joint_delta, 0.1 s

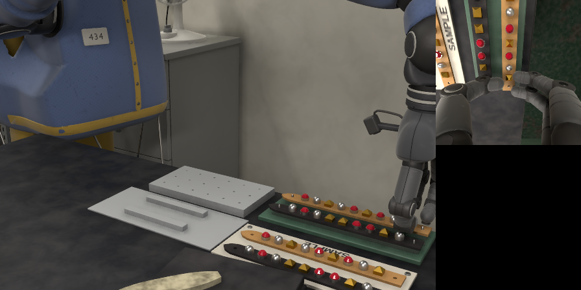R joints 109 5 -130 52 -70 38 39, 1018 -86 27, 0 0 -100, -14 99 0, 14, tips 0 -19 158, 15 17 161, -15 16 160. Torso joints 444. Base. Camera 1312 -801 396, -66 68 -32, 72 70 0

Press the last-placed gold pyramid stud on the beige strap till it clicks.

R505501502502496502499501t500500500i500500500m500500500 B500500500
